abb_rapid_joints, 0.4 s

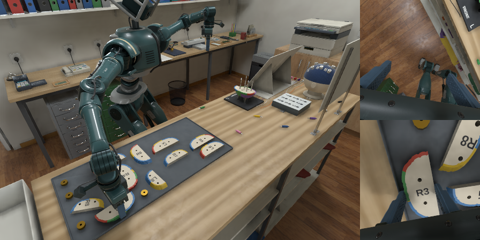R joints 70 80 -96 37 -72 73 74, 303 -753 25, -1 -1 -100, -87 49 0, 56. L joints 123 72 -99 114 -71 106 -125, 368 331 284, 0 0 -100, 19 -98 0, 110. Torso joints 368. Base. Camera 638 -1068 642, -27 79 -56, 95 31 -2
T_ROB_R: MoveAbsJ [70.4,80.1,-95.6,36.8,-72.0,72.6,73.8], vmax, fine, tool0;
T_ROB_R: g_MoveTo 56.2;
T_ROB_L: MoveAbsJ [122.6,71.8,-98.6,114.1,-71.4,106.0,-124.9], vmax, fine, tool0;
T_ROB_L: g_MoveTo 110.0;
Set_torso [367.9];
Set_base [0.0,0.0,0.0];

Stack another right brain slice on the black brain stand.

T_ROB_R: MoveAbsJ [73.4,82.0,-94.8,40.1,-75.4,74.7,75.9], vmax, fine, tool0;
T_ROB_R: g_MoveTo 46.2;
T_ROB_L: MoveAbsJ [122.6,71.9,-98.6,114.2,-71.4,106.1,-124.9], vmax, fine, tool0;
